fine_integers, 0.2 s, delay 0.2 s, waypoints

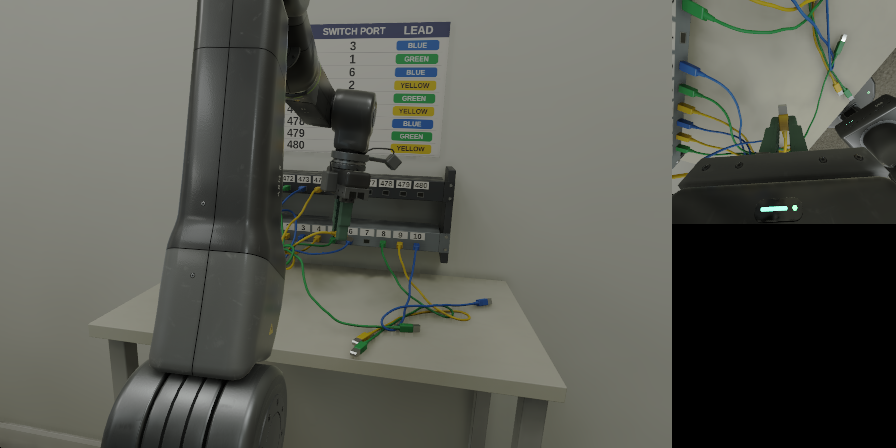R 513 137 956, -8 7 -99, -63 -78 -1, 12. Base. Camera -145 -244 1144, 84 50 -22, 51 -86 3
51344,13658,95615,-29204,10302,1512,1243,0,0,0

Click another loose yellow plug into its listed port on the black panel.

55104,15086,100411,-31328,1643,-1687,41,-5,-53,0
